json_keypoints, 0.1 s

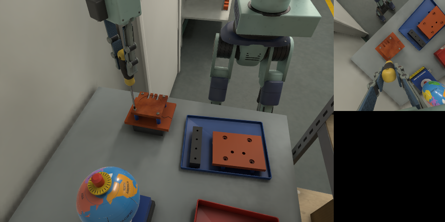R 478 -416 267, 0 -1 -100, 54 84 -1, 31. Base. Camera 902 -241 589, -65 -12 -75, -14 99 -3
{"arm": {"points": [478.0, -414.2, 386.6, 464.8, -437.0, 266.8, 492.1, -394.4, 266.4]}, "base": [0.0, 0.0, 0.000]}

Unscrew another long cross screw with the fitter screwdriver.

{"arm": {"points": [478.7, -415.3, 385.6, 477.1, -437.0, 265.7, 481.5, -395.4, 265.4]}, "base": [-0.1, 0.0, 0.000]}
